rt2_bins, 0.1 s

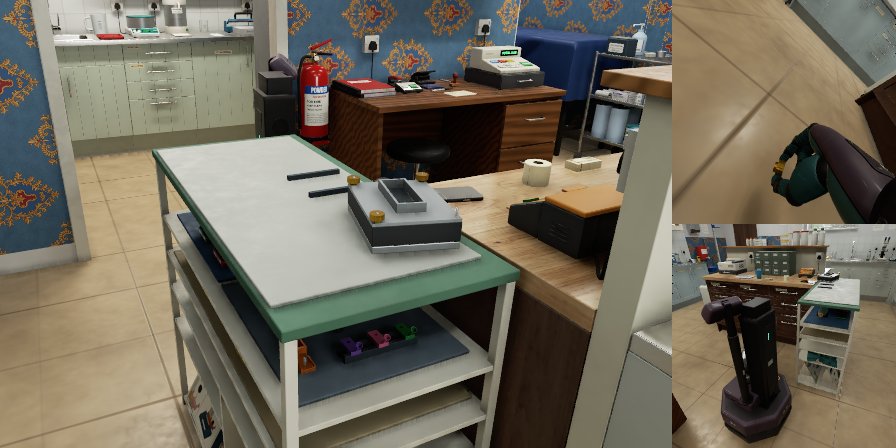R 412 -404 81, 0 -1 -100, 99 14 0, 10, tips 15 29 124, 15 64 125, 6 45 63, -10 43 56, -22 42 51. Base. Camera -599 -2032 1294, 32 86 -40, 94 -34 2

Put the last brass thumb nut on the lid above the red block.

0 128 128 128 128 128 128 255 128 128 128 128 128 128 128 128 128 128 128 128 128 128 128 128 128 128
